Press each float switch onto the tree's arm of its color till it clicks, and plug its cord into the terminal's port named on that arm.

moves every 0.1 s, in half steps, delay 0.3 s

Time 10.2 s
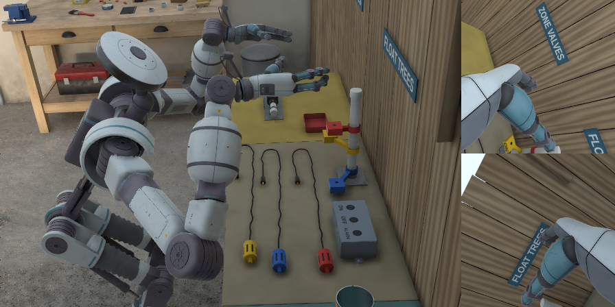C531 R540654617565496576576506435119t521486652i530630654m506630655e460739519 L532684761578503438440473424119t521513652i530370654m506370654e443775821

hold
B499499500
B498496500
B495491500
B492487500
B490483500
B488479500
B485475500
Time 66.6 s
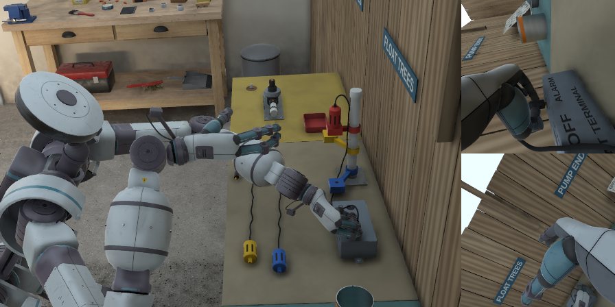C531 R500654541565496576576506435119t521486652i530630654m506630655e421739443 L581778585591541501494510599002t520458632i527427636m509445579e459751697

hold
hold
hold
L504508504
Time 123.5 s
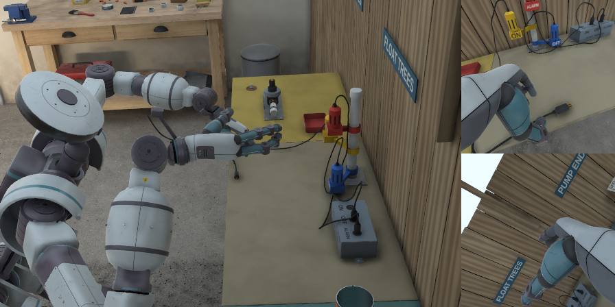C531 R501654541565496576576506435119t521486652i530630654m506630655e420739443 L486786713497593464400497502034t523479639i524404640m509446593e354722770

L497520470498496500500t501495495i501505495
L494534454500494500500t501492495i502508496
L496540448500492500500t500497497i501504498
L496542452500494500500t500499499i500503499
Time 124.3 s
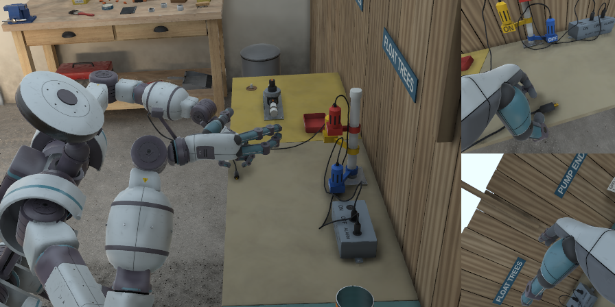C531 R501654541565496576576506435119t521486652i530630654m506630655e421739443 L485795702498593463400497497024t524473633i525412635m509446593e356731769

L500518492t500498500i500501500m499500500
Lt500497500i500503500m500500499
Lt500503502i499495502m500500502
Lt500502501i499495502
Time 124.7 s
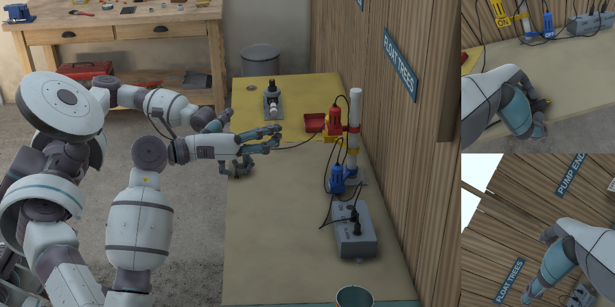C531 R501654541565496576576506435119t521486652i530630654m506630655e421739443 L485800699499593463400497497013t525466632i526419633m509446591e357735769

Lt500503501i499495502m500500501
Lt500500501i500500501
Lt500496500i501504501
hold
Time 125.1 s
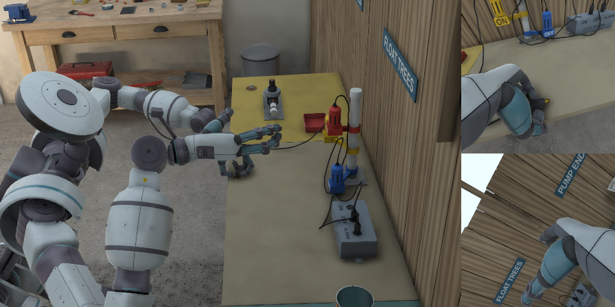C531 R501654541565496576576506435119t521486652i530630654m506630655e421739443 L485801699499593463400497497017t524468633i526416635m508446593e357735769

Lt499496500i500505500
L500504500i500505500
Lt500498500
Lt500498500i501504500
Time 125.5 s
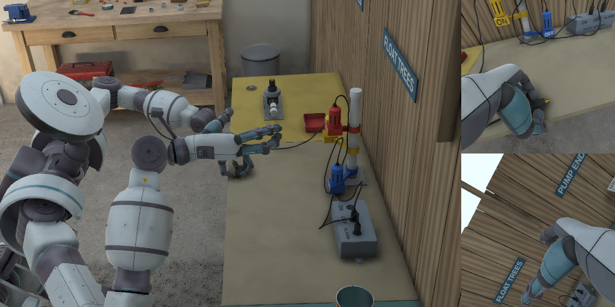C531 R501654541565496576576506435119t521486652i530630654m506630655e421739443 L485801699499593463400497497011t524464633i526421635m508446593e357735769

Lt500497500i501505500
Lt500502500i500499500
Lt500496498i500504498m500500498
Lt501490496i502510495m500501496
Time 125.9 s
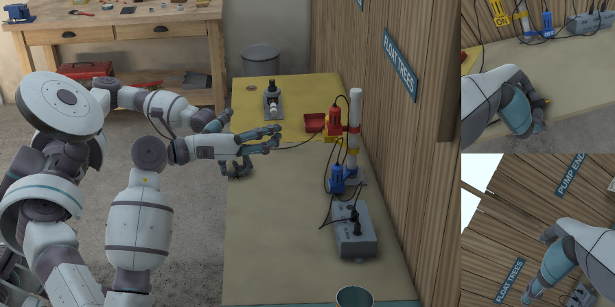C531 R501654541565496576576506435119t521486652i530630654m506630655e421739443 L485801699499593463400497497006t525462633i527425635m508446593e357735769

Lt501485494i502514493
L498498500m500500496
L494476500504504496500t502485494i503514493m500500496
L492450498506510490500t502487495i502513494m500500496
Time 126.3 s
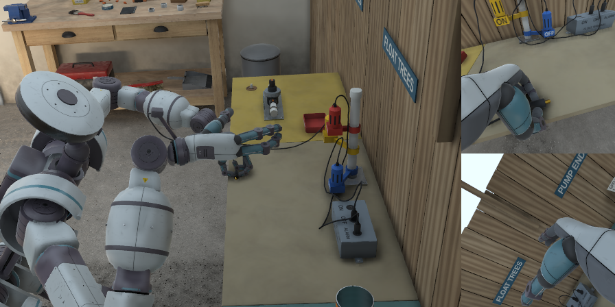C531 R501654541565496576576506435119t521486652i530630654m506630655e421739443 L485801699499593463400497497004t524461632i527427634m508446590e357735769

L494422492509516484500t502491497i502509496m500500496
L499408484513522479500t501494499i500506498m500500496
L517416471515524475500t501494498m500500496
L534438458515526475500i501507497m500500496
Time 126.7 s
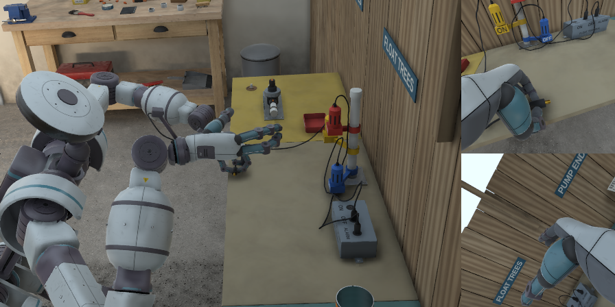C531 R501654541565496576576506435119t521486652i530630654m506630655e421739443 L484792698503594467400504503003t524460632i527427635m508446585e355727770

L552462450515526475500t501493497m500499497e554604489
L565472445515526475500t501494498e569618483
L569476441515526475500t501493497m500498499
L567478439515526475500
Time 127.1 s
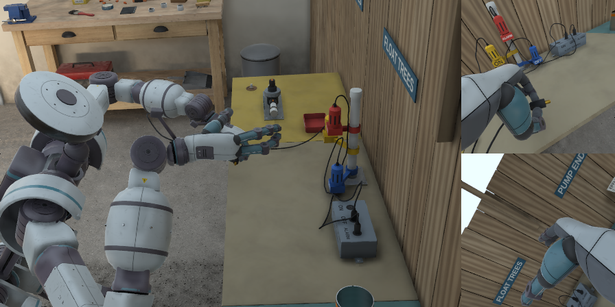C531 R501654541565496576576506435119t521486652i530630654m506630655e420739443 L490778691514596476405520523004t524461633i527426635m508446580e360736769

L567478439515524473500t502491497i502509496
L567478441515524473500t502489496i502511495
L565478441517526473500t502488495i503512493
L565478441517526473500t502486494i503513493
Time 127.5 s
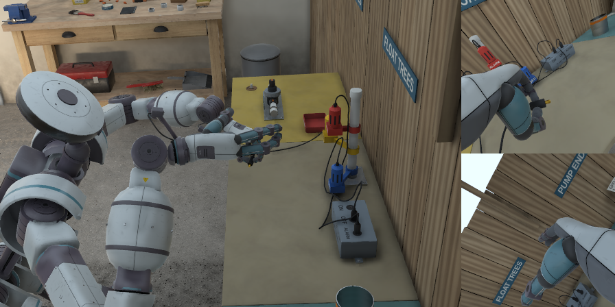C531 R501654541565496575576506435119t521486652i530630654m506630655e421739443 L505773679528594483416533542005t524461633i527426635m508444579e377757762

L567478441515524475500t502485494i502515492
L567478441515524475500t502485494
L565480443515526473500
L565480443515526473500
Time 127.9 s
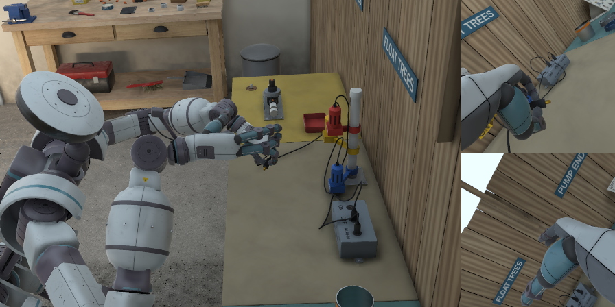C531 R501654541566496575576506435119t521486652i530630654m506630655e421739443 L520768667542590487432541561004t524460632i528427635m508444579e394768753

L567478443515524473500
L567478443515524473500
L565478443515526475500
L565480443515526475500
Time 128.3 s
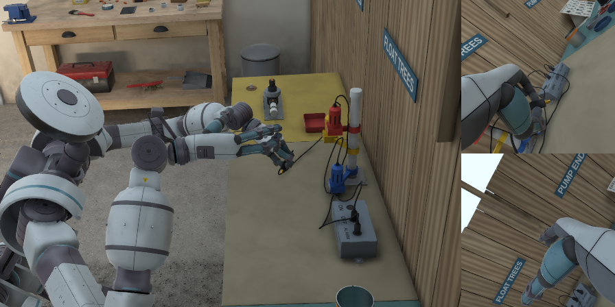C531 R501654541566496575576506435119t521486652i530630654m506630655e421739443 L535764655556582488453544577004t524460632i527427635m508444579e410772744

L567480445515526473500
L567480445517524473500
L567478445517524473500
L565480443515526475500
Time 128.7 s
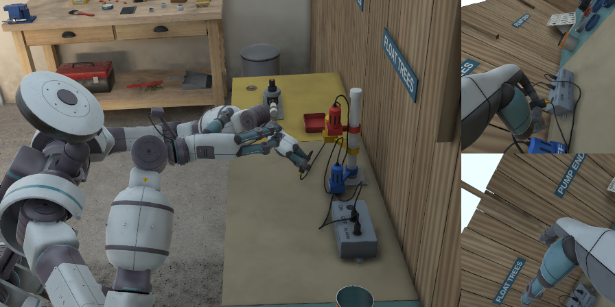C531 R501654541566496575576506435119t521486652i530630654m506630655e421739443 L550759643567572485476541588004t524460632i527427635m508444579e424772733

L567480445515526475500
L567480445515524473500t502487495i502513493
L566484447517524473500i503514492
L560492451517526475500t502485494i503515492
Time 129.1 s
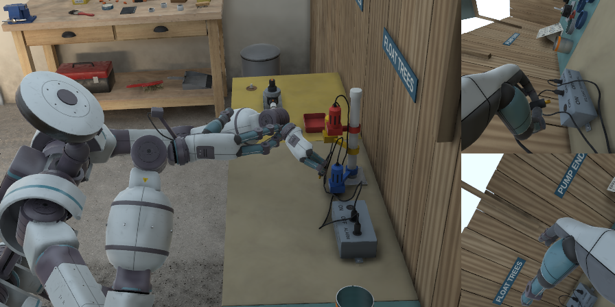C531 R501654541566496575576506435119t521486652i530630654m506630655e421739443 L566753630577560478503531595004t524460632i527427635m508444579e438771720

L550508460517526475500
L541528470515524475500t502489495i502511494m500500499
L529546483515522475500t502492497i502509496e514510465
L518556491513520477500t501495498i501506497
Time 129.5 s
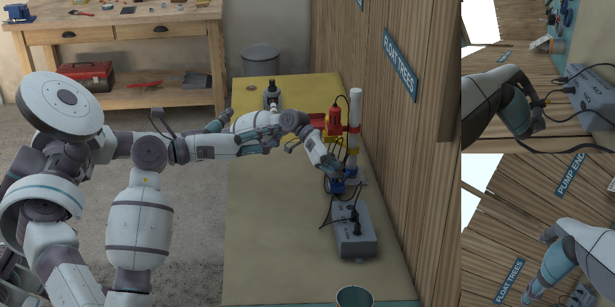C531 R501654541566496575576506435119t521486652i530630654m506630655e421739443 L577752621581550470523520595004t524460632i527427635m508444579e449769705

L508558496511516481500t501494498
L504550498509514486500
L502538500508510490500m500500501
L502530502506506494500
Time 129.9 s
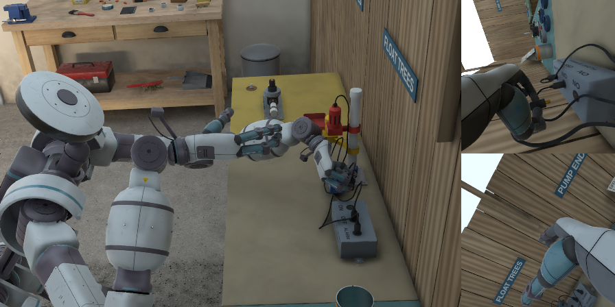C531 R501654541565496576576506435119t521486652i530630654m506630655e421739443 L582763618584540462539506592005t525461633i527427635m508444578e450772699

L502516500
L500504500502502500500t500492498i501508497
hold
L500498502500500500500
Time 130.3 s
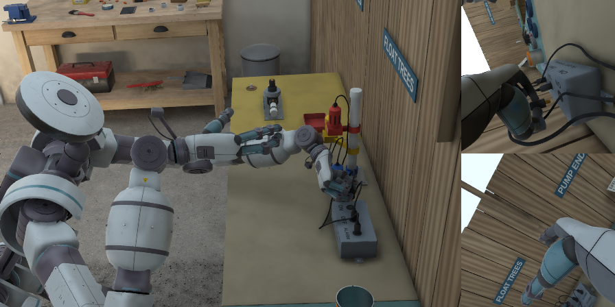C531 R501654541565496576576506435119t521486652i530630654m506630655e421739443 L583769617584536459544500590005t525461633i527427635m508444579e450775697

hold
L500500500
L498504500498500500500
L498506500494500502500
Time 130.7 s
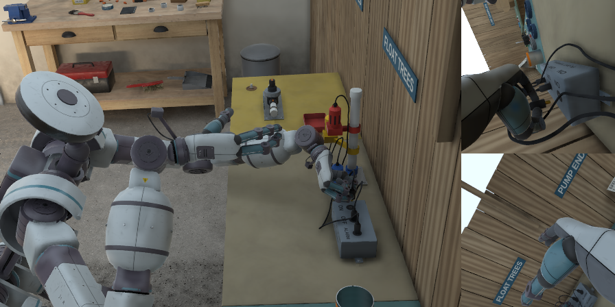C531 R501654541565496576576506435119t521486652i530630654m506630655e421739443 L582769618583537459545500590005t524461633i527426636m508444579e450775697

L498510500490500504500
L496514498490500504500
L498518500492500502500
L498514500
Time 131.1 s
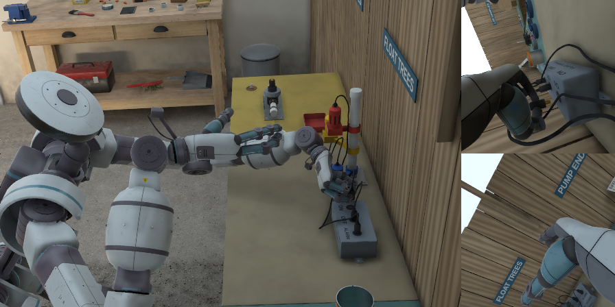C531 R501654541565496576576506435119t521486652i530630654m506630655e421739443 L582769618583536457544504589005t524461633i527426636m508444579e449776696

L500512500
L500512498
L500510500
L500510500
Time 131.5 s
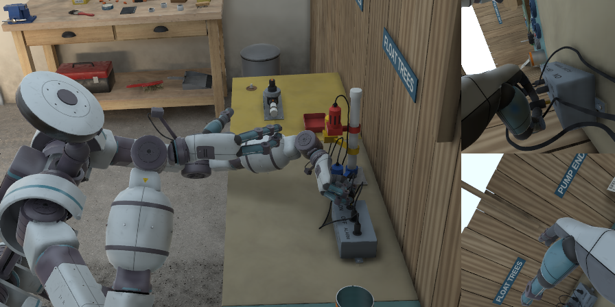C531 R501654541565496576576506435119t521486652i530630654m506630655e421739443 L582773617582536456544508589005t524461633i527426636m508444579e448779696

L500510500
L500510500
L500508500e498498504
L500508500t502491497i502509496
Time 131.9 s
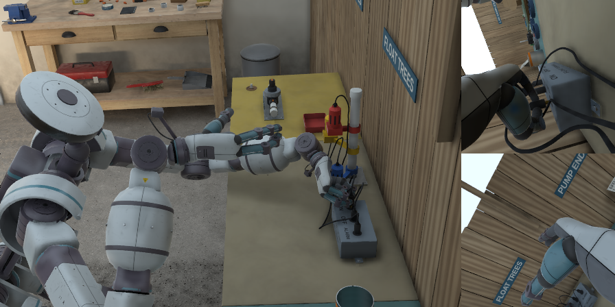C531 R501654541565496576576506435119t521486652i530630654m506630655e421739443 L582775617582536456544508589005t524461633i527426636m508444579e448780695

Lt502490496i502511495
Lt502488495i502513494
Lt503486494i503514493
Lt503485494i503515492
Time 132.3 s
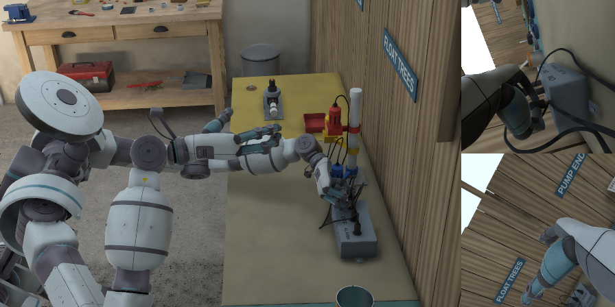C531 R501654541565496576576506435119t521486652i530630654m506630655e420739443 L581775617582535456544508589005t523460633i527426636m508444579e448780696

L502506502t504480491i504519489
L504512502t505472485i505527482
L504516504t506471484i507528481
L506520504
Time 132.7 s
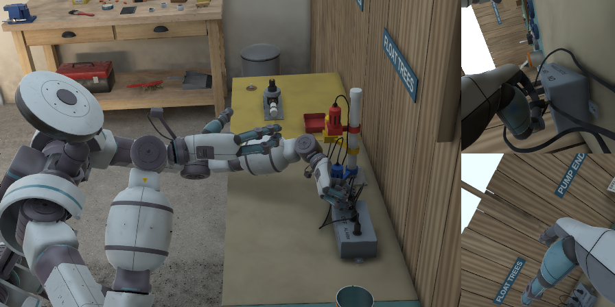C531 R501654541565496576576506435119t521486652i530630654m506630655e420739443 L582776617582536456545508589004t523459633i527427636m508444579e448780696

L506518506t506472484
L506520506
L508522506
L508524506
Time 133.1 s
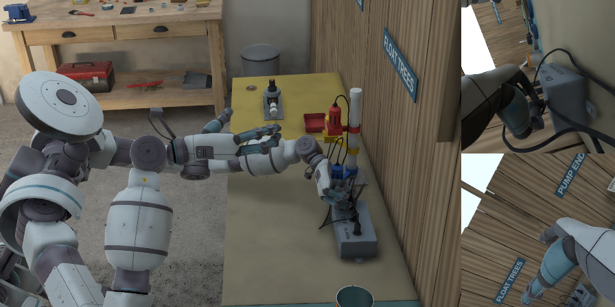C531 R500654541565496576576506435119t521486652i530630654m506630655e420739443 L582777617582535456545508589002t522458632i527426635m508444579e448780695

L508526506
L508526506
L508526506
hold
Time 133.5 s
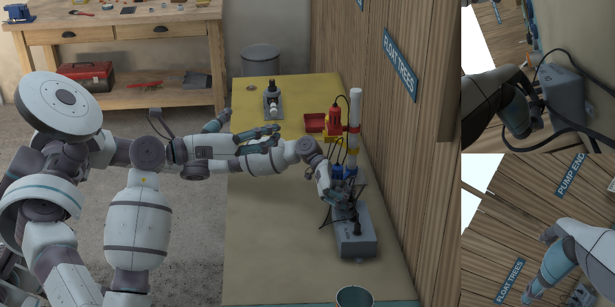C531 R500654541565496576576506435119t521486652i530630654m506630655e420739443 L582777617582535456544508589002t521457631i527426635m508444579e448781694

hold
L510530508
L512534509
L512540509
L512538509
L514540509
L514544509
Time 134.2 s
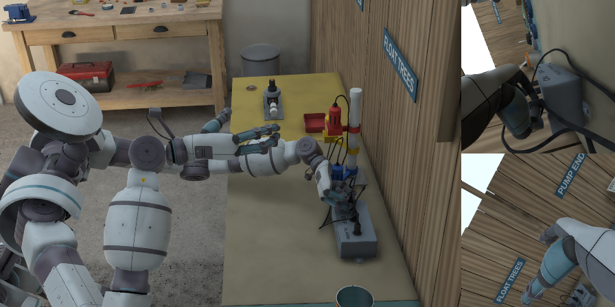C531 R500654541565496576576506435119t521486652i530630654m506630655e420739443 L582778618582535456544508589002t522457631i527425635m508444579e448781694

L514544509
L516546509
L516546509
L516548509
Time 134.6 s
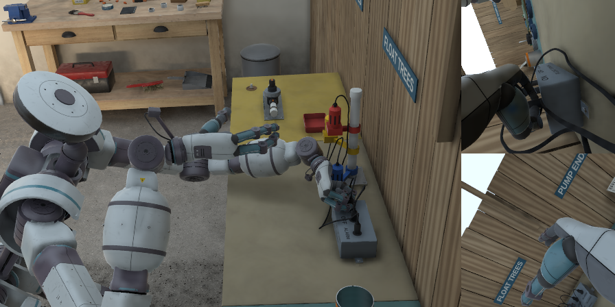C531 R500654541565496576576506435119t521486652i530630654m506630655e420739443 L582779618582535455544509589001t520456630i526425636m508444579e448781693

L516548509
L516550509t509476488i507532480
hold
hold
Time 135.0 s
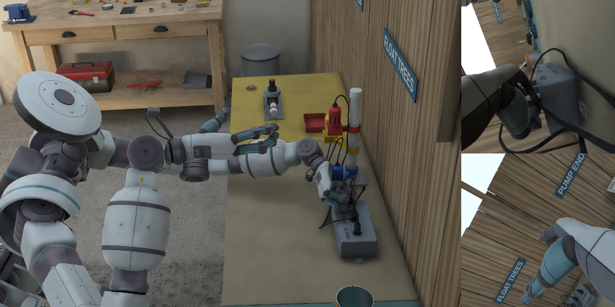C531 R499654541565496576576506435119t521486652i530630654m506630655e420739443 L583780618582535455545509589001t518455629i526424636m508444579e448781693

hold
L510518504502500500500
L508522506
L508516504
L504508504
L504506504
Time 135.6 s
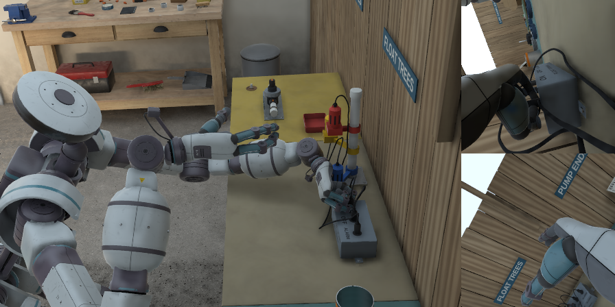C531 R500654541565496576576506435119t521486652i530630654m506630655e421739443 L583780618582536455544509589001t519455629i526424636m508444579e448781693

L504508504502500498500
hold
hold
L504502502
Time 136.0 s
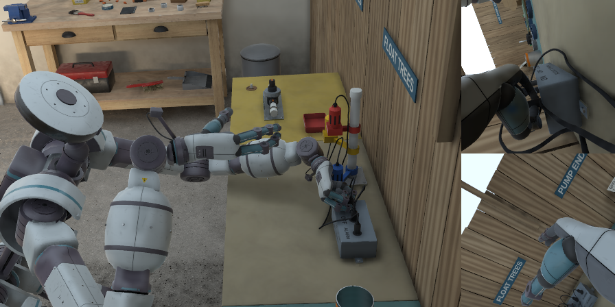C531 R501654541565496576576506435119t521486652i530630654m506630655e421739443 L583779618582536455545509589001t519456629i527424636m508444579e448782694

L502498500
hold
hold
hold
Lt508478491i506528483m500501501
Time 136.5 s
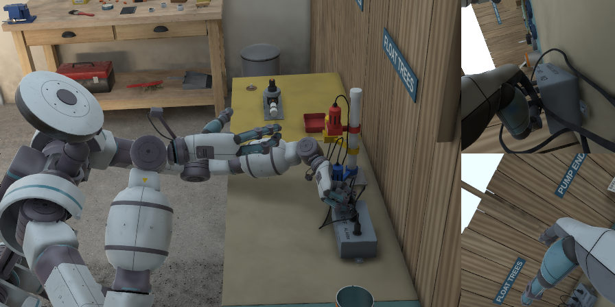C531 R501654541565496576576506435119t521486652i530630654m506630655e421739443 L582779618582536456545508589001t520456630i527425636m508444579e448781694

L500500502t505494503i501511497m500501506
Lt502515511i497487507m500500507
L500500502t500522511i496477507m500501510
L500500502t498525509i496474506m500501509
L494500504t499523505i498486502
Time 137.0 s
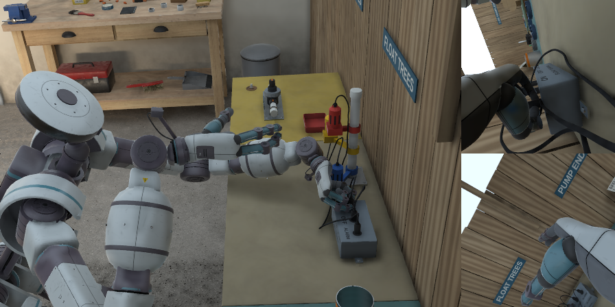C531 R501654541565496576576506435119t521486652i530630654m506630655e420739443 L582779618582536456545508589005t522459635i526423639m508445584e447782694

L480496511t500516502i500497500
L463492520t501510501i500502500
L439482533t502504500e457514562
L420470538t503495499e446514577
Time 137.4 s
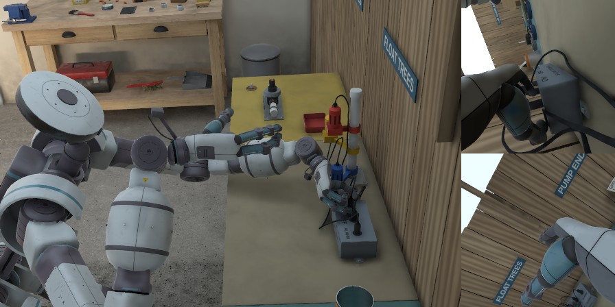C531 R501654541565496576576506435119t521486652i530630654m506630655e420739443 L579778619582536456544507589046t520490644i522400645m508446593e446782696

L412454536t502492499e444508577
L415446524t501492499e451500566
L429442513e462490554
L442446507e474488541
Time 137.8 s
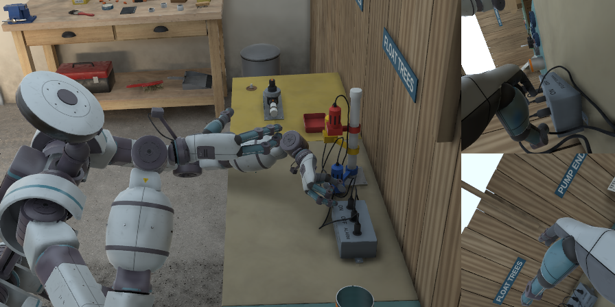C531 R501654541565496576576506435119t521486652i530630654m506630655e420739443 L565773626583536457544507590043t522487644i522401645m508446593e436785710

L458456504e483490529
L470466501e489492521
L484480499e494494510
hold
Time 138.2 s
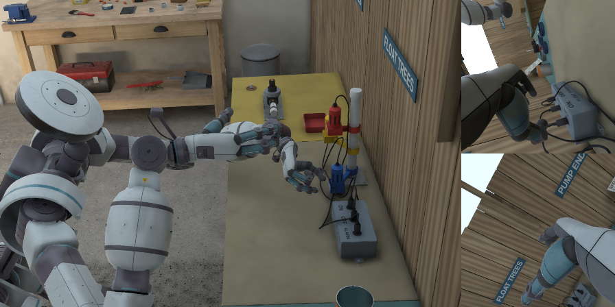C531 R501654541565496576576506435119t521486652i530630654m506630655e420739443 L552762628582536456544507589038t523482643i522401645m508446593e429783720

L500502500
hold
hold
hold
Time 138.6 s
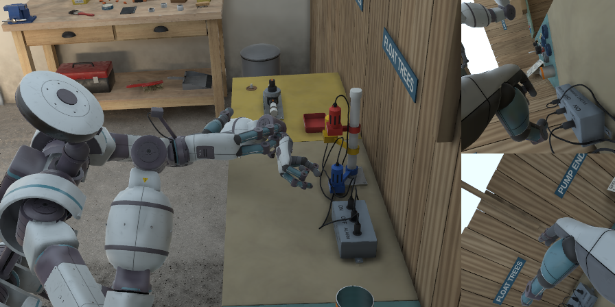C531 R501654541565496576576506435119t521486652i530630654m506630655e420738443 L550759628582536456545508589038t523482643i522401645m508446593e429782721

hold
hold
hold
hold
